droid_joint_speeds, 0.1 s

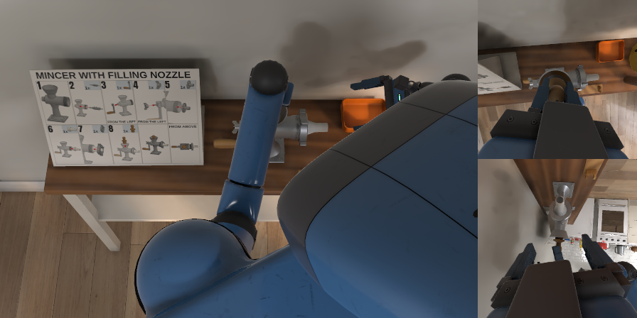R joints 28 9 97 60 -105 82, 505 -231 265, 28 79 -54, -95 17 -25, 94. L joints -27 22 97 0 -99 -1, 567 -30 277, 31 -16 -94, -46 -89 0, 32. Torso joints 801. Base. Camera -56 197 1424, 39 -9 -92, -21 -98 1

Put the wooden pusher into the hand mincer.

[0.00, 0.00, 0.01, 0.00, 0.00, 0.00, 0.00, 0.01, -0.05, -0.10, 0.00, 0.15, -0.01, 1.00, 0.000, 0.000, 0.000, 0.00]
